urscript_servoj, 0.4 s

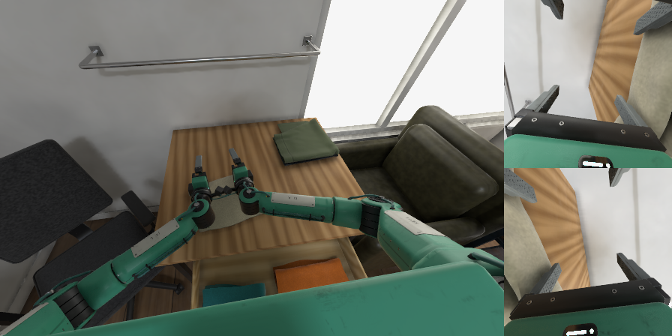R joints 43 24 -80 96 -38 -59 3, 670 -17 892, 97 19 -14, 13 2 99, 110. L joints 25 26 -59 102 -45 -61 -7, 652 108 890, 99 4 -14, -14 -1 -99, 110. Torso joints 686. Base. Head -9 49. Camera 132 -11 1474, 65 -10 -75, -15 -99 0
servoj([0.7514, 0.4244, -1.3971, 1.6739, -0.6650, -1.0222, 0.0507]) # right
rq_move(0) # right
servoj([0.4445, 0.4484, -1.0371, 1.7725, -0.7852, -1.0629, -0.1204]) # left
rq_move(1) # left
set_torso([0.686])
set_base([0.000, 0.000, 0.0000])
set_head([-0.1487, 0.8507])

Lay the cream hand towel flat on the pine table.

servoj([0.7199, 0.4512, -1.4067, 1.7439, -0.6878, -1.0656, 0.0413]) # right
servoj([0.4052, 0.4610, -1.0502, 1.8318, -0.8134, -1.1025, -0.1264]) # left
rq_move(0) # left
set_head([-0.1473, 0.8493])
